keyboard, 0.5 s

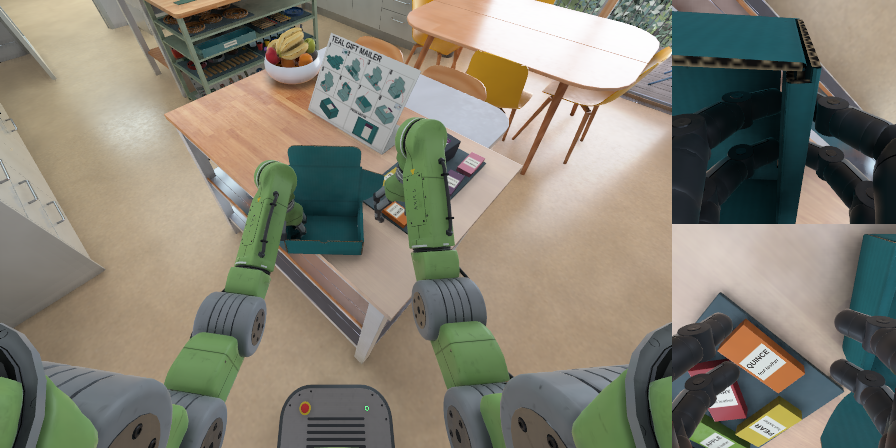R 160 597 454, 0 100 7, -100 0 0, 63, tips 18 -39 146, 18 40 147, -18 40 146, -18 -40 146. L -135 703 464, 0 99 11, -100 0 0, 4, tips 19 13 145, 18 -7 143, -18 -8 144, -18 12 144. Base. Head 0 55. Camera 732, 0 82 57, 100 0 0

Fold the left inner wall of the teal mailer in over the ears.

L> x4 B -12 -129 10.3
